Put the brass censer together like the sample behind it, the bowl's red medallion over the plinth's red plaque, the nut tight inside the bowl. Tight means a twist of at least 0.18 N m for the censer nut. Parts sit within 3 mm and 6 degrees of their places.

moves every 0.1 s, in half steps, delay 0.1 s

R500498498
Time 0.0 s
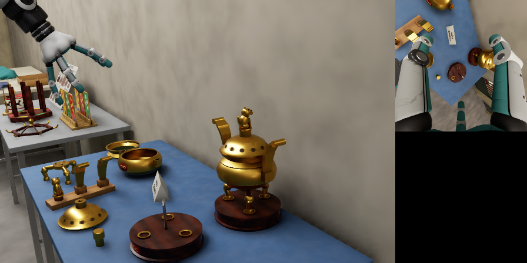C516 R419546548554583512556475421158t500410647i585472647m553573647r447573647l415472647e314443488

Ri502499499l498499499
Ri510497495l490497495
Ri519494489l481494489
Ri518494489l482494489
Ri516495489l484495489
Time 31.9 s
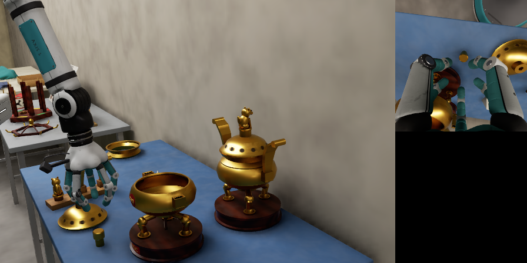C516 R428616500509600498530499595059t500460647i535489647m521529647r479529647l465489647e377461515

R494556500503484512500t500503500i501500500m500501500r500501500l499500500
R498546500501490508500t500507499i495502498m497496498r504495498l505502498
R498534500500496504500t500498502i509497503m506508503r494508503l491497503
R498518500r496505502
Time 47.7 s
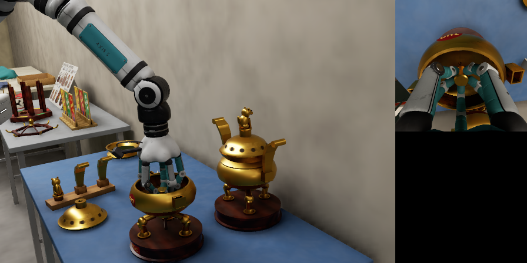C516 R471611497502600500570499572024t500480646i519493646m512516646r488516646l481494646e396480514

R498496500504604500500
R498496500502604500500
R498496500502606500500
R498496500502606500500
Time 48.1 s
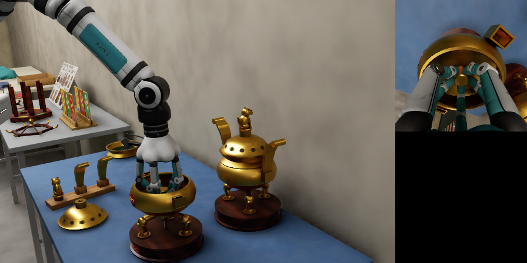C516 R471611497502600500600498500024t500480646i519493646m512516646r488516646l481494646e396480514

R498496500502604500500
R498496500502604500500
R498496500502604498500
R498498500502604498500
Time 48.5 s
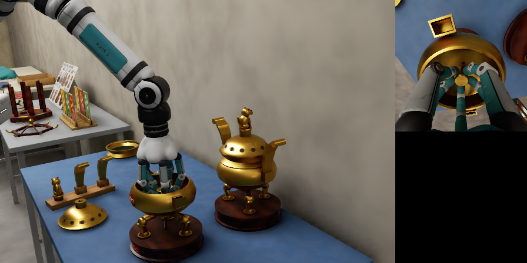C516 R471611497501600500570499429024t500480646i519493646m512516646r488516646l481494646e396480514

R500496500502606500500
R500496500502606500500
R500498500502604500500
R498496500502604498500
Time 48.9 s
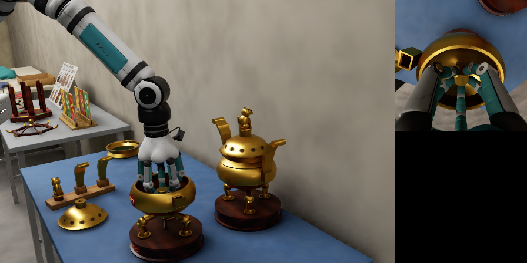C516 R471611497501600500488500401024t500480646i519493646m512516646r488516646l481494646e396480514

R498496500502604498500
R500498500502604500500t500511494i483507490m490485490l516506491
R500498498502606500500
R498496498502606498500
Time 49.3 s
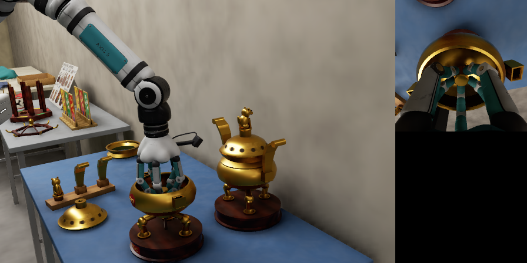C516 R471611497501600500427501432024t500480646i519493646m512516646r488516646l481494646e396480514

R498496498502604498500
R498498498502596500500
R498498500500560500500
R498496500500522500500
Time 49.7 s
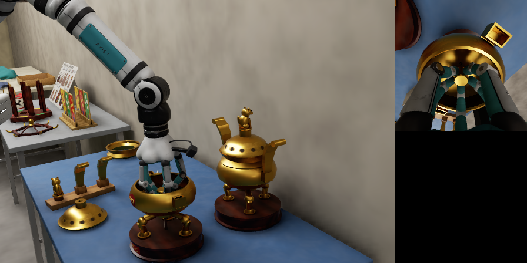C516 R471611497502600500400502498024t500480646i519493646m512516646r488516646l481494646e396480514

Rt500509496i486507493m491488492r508488493l514504493
hold
hold
Rt500510495
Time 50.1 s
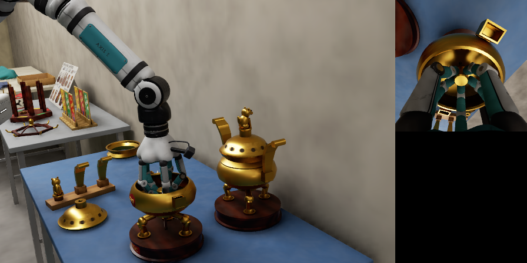C516 R471611497502600500400502502024t500480646i519493646m512516646r488516646l481494646e396480514

Rt500505498i493503497m496493497r504494497l507503497
R498498498500498500500t500499500i499500500m500499500r501500500l501500500
R498498498500494500500i501500500m501500500r500501500l499500500
R498498498500488498500m500500499
R498498500500466498500t500500499i501500499m501500499r500500499l500500499
R498498500498428500500t500499499m501501499r500501499l499500499
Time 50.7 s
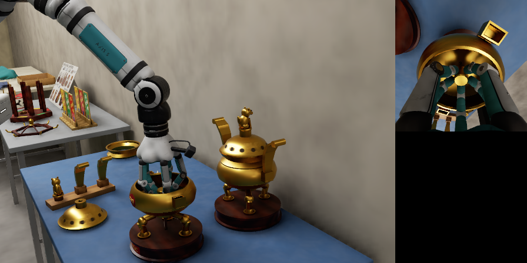C516 R471611497502600500400502497028t500478646i521493647m513518647r487518647l479493647e396480514

R498500500498402500500t500496500i504498500m503503500r498503500l496499500
R498500500498396500500m502503500r498503500l496499500
R498498498498396500500
R498498498498394500500
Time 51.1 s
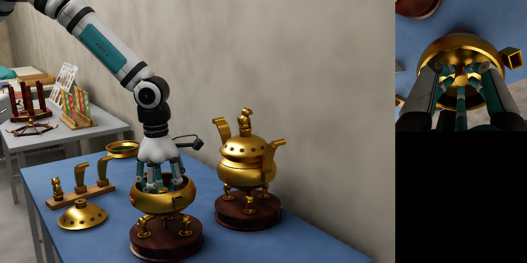C516 R471611497502600500422501437034t500475646i524492646m515520646r485520646l476492646e396480514

R498498500498394500500t500499500i501500500r499501500l499500500
R498498500498394500500m500501500
R498498500498396500500
R498498500500396500500
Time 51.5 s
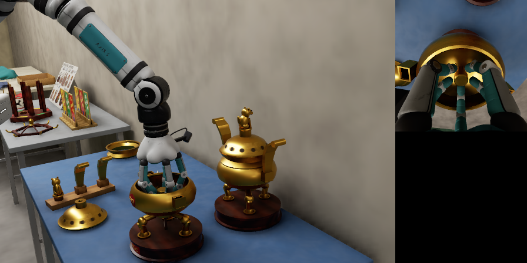C516 R471611497502600500492500400037t500473646i525492647m515521646r484521646l475492646e396480514

R498498500500394500500
R498498498498394500500
R498498498498394500500
R498498500498396500500
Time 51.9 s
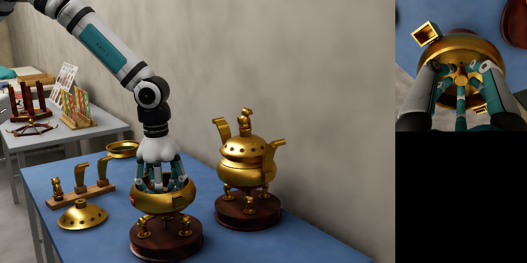C516 R471611497502600500573499432037t500473646i526492647m515522646r484521646l475492646e396480514

R498498500498396498500
R498498500498394498500
R498498498498394500500
R498498500498394500500
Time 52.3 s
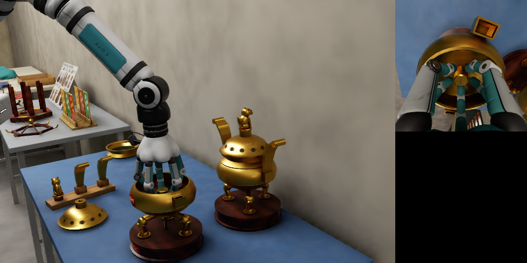C516 R471611497502600500600498495037t500473646i526492647m515522646r484521646l475492646e396480514

R498498500498396500500
R498498500498396500500
R498498500498394500500
R498498500498394500500
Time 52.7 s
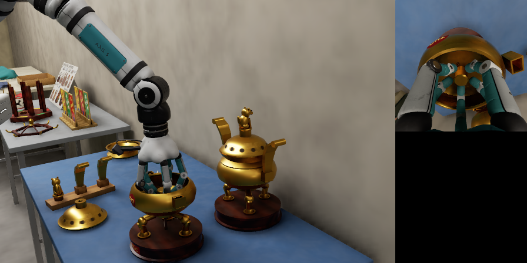C516 R471611497502600500566499575037t500473646i526492647m515522646r484521646l475492646e396480514

R498498498498394500500
R500498498498396498500
R500498500498396498500
R498498500498394500500
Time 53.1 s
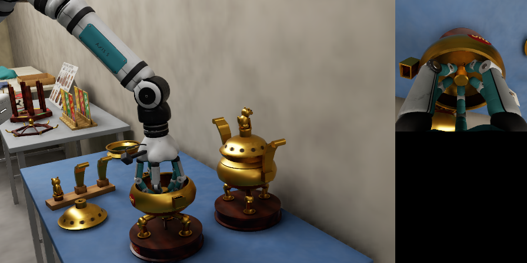C516 R471611497502600500501500600037t500473646i526492647m515522646r484521646l475492646e396480514

R496498500498394500500
R498498500498396500500
R498498500498420498500
R498498500500460498500
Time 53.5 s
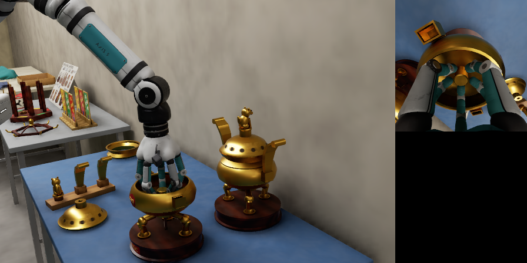C516 R471611497501600500429501570037t500473646i526492647m515522646r484521646l475492646e396480514

R498498498500490500500
hold
hold
R498498500500502500500t500502500i497501500m499498500r502498500l503501500
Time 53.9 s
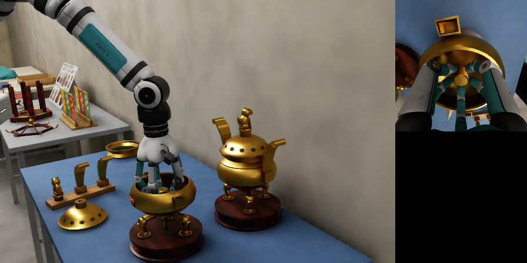C516 R471611497502600500418501557037t500473646i526492647m515522646r484521646l475492646e396480514

R498498500500506500500t500506500i495502500m497495500r503497500l504501500
R498498500500514500500t500507500m495493500l504501500
R498498500500528500500t500504500i495502500m498497500r503496500l505502500
R498498500502560500500i495502500r502496500l505502500
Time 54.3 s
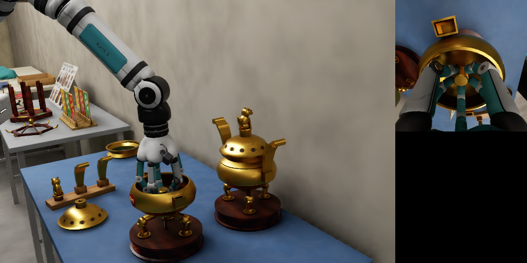C516 R471611497502600500421501561029t500478646i522493647m513518646r486519646l478493647e396480514

R498498500502590500500t500499500m500501500r502496500l502501500
R498500500502602500500t500505498i493502496m495494497r503495497l506502497
R498500500502604500500t500510495i487504492m491488493r507490493l512503493
R498500500502604500500t500514493i482507488m488484489r510486489l518505489
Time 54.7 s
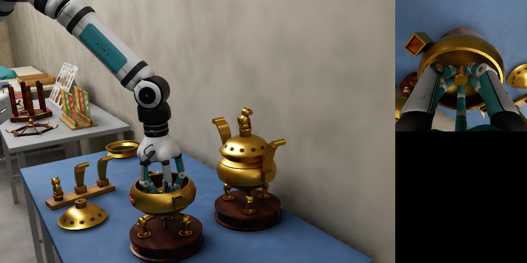C516 R471611497502600500469500595027t500478647i520493648m513517647r488517647l480494647e396480514

R498498500502604500500i483507490m489485490r510486491
R498498500502604500500t500512494
R498498500502604500500
R498498500502604500500
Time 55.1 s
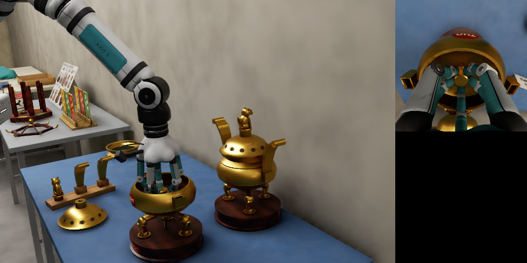C516 R471611497502600500555499584024t500480646i519494646m512516646r488517646l481494646e396480514

R498498500502606500500
R500498500502606500500
R500498500502604500500
R498498500502604500500
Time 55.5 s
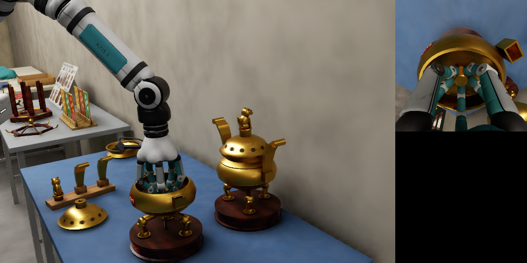C516 R471611497502600500596499529024t500480646i519494646m512516646r488517646l481494646e396480514

R498498500502604498500
R498498498502604498500
R498498498502606500500
R500498500504606500500
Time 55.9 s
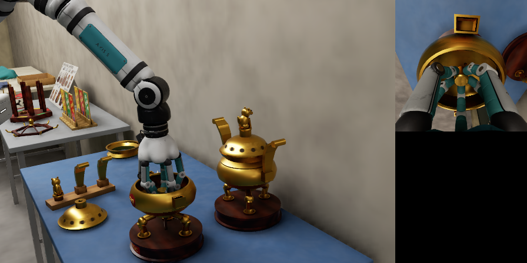C516 R471611497502600500582498443024t500480646i519494646m512516646r489517646l481494646e396480514

R498498500502604498500
R498498498502604498500
R498498500502604500500r509486491l517503491
R498498500502604500500
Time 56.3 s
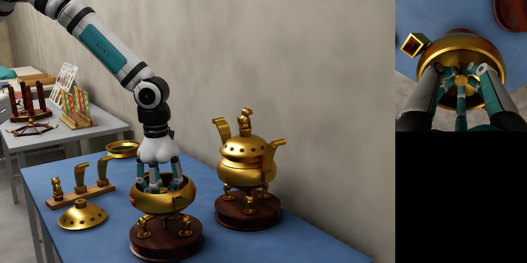C516 R471611497502600500517500401024t500480646i519494646m512516646r489517646l481494646e396480514

R498498498502604500500
R498498498502606500500
R498498500502606498500
R498498500502604498500
